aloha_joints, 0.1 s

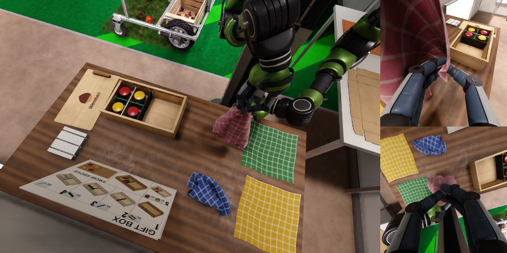R joints -13 7 127 32 -106 127, 476 -85 402, 16 -7 -98, -19 -98 4, 0, tips 0 -5 145, 12 3 146, -12 4 147. L joints -22 -8 93 67 -79 15, 421 -102 229, 46 -75 -47, -87 -50 -6, 0, tips 0 7 146, 12 -3 148, -12 -3 147. Torso joints 843. Base. Camera 777 -179 813, -41 -8 -91, -34 94 7
[-0.385, -0.146, 1.626, 1.170, -1.384, 0.266, 0.00, 0.000, 0.007, 0.146, 0.012, -0.003, 0.148, -0.012, -0.003, 0.147, -0.233, 0.117, 2.216, 0.550, -1.844, 2.218, 0.00, 0.000, -0.005, 0.145, 0.012, 0.003, 0.146, -0.012, 0.004, 0.147, 0.843, 0.000, 0.000, 0.000]

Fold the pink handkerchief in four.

[-0.386, -0.146, 1.626, 1.170, -1.384, 0.267, 0.00, 0.000, -0.011, 0.138, 0.012, 0.011, 0.141, -0.012, 0.011, 0.141, -0.233, 0.117, 2.217, 0.550, -1.844, 2.219, 0.00, 0.000, 0.010, 0.137, 0.012, -0.008, 0.141, -0.012, -0.009, 0.140, 0.843, 0.000, 0.000, 0.000]
